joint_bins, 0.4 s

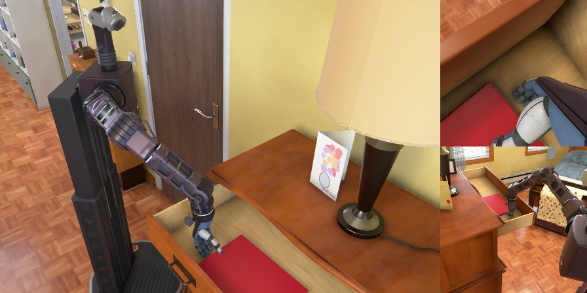R joints -61 126 13 73 125 -45 -149, 490 -506 1116, 56 -41 -72, -59 40 -70, 69, tips 13 0 104, 20 82 104, 3 80 105, -11 79 102, -23 79 90. Torso joints 886. Camera 594 -1233 1998, -9 82 -56, 99 11 0

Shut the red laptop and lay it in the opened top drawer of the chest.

127 126 135 126 140 100 118 223 128 128 128 127 126 130 128 127 128 128 128 128 128 128 128 128
